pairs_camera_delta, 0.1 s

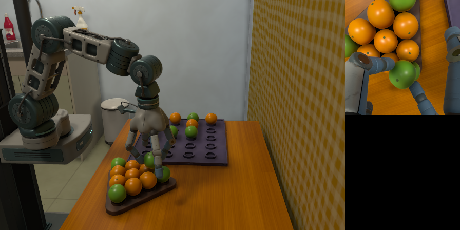R -62 123 969, 3 93 38, 96 -13 24, 42, tips 0 -31 157, 98 0 156, 0 30 157, -98 0 155. Base. Camera 580, -3 -93 -37

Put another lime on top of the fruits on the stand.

position x=+0 y=+7 z=+4 rotation rx=+0.0 ry=+0.0 rz=-0.1 grip=-15 thumb thumb_x=+0 thumb_y=+4 thumb_z=-1 index index_x=+0 index_y=+0 index_z=+0 middle middle_x=+0 middle_y=-7 middle_z=-2 ring ring_x=+0 ring_y=+0 ring_z=+0 | base forward=+0 left=+0 turn_left=+0.0
